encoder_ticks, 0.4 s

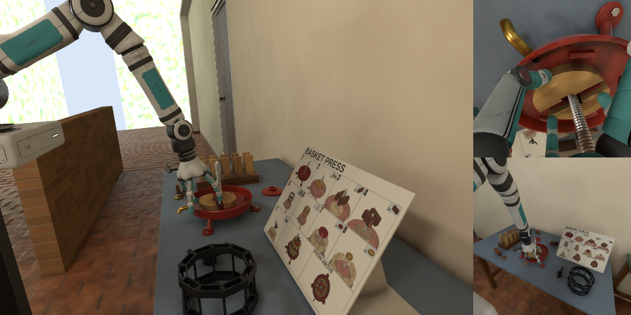R joints -13 51 106 -9 14 22, 586 115 79, 17 0 -99, 99 -1 17, 97, tips 0 -14 147, 110 -36 130, 46 63 146, -45 63 146, -110 -36 130. Torso joints 785. Base. Camera 533 -851 470, 19 95 -26, 97 -22 -7
1898,2630,3250,1948,2204,2296,97,0,-14,147,110,-36,130,46,63,146,-45,63,146,-110,-36,130,785,0,0,2048

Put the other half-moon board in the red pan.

1903,2644,3216,1962,2224,2278,97,0,-15,147,112,-37,129,46,63,146,-46,63,147,-111,-36,129,785,0,0,2048
